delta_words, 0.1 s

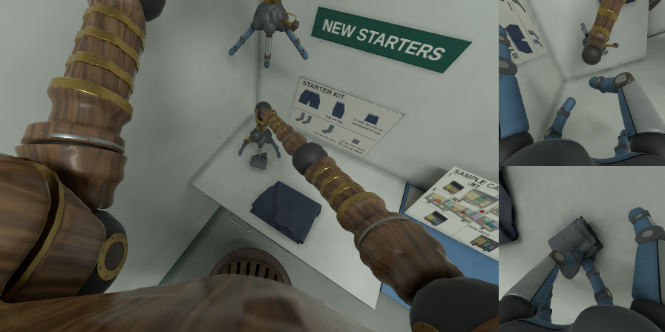R 61 883 623, -2 97 -25, 7 25 96, 1, tips 0 -10 180, 116 0 177, 0 10 179, -116 0 177. L 73 396 750, 0 100 0, -11 0 -99, 46, tips 0 32 179, 146 0 157, 0 -33 179, -146 0 158. Base. Head 10 58. Camera 1734, 0 85 52, 100 0 0

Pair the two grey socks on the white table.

R right 1 near 1 close 1t500532476i500500500m500458465r500500500 L right 0 open 1t500500500i500500500m500500500r500500500 B500500500 E499500
